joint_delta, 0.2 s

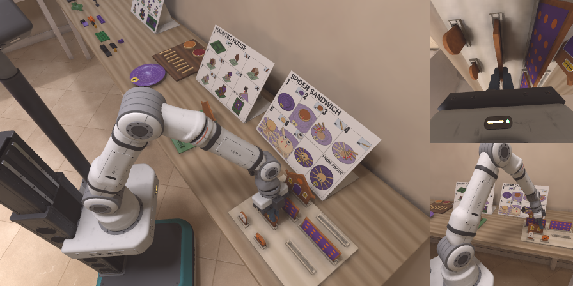R joints 2 27 107 -28 38 -102, 605 -80 62, 17 -30 -94, 85 52 -1, 6. Torso joints 403. Base. Camera 433 -427 912, -1 62 -78, 100 -5 -5

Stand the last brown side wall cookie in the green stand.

R500491496507511491494 B500500500
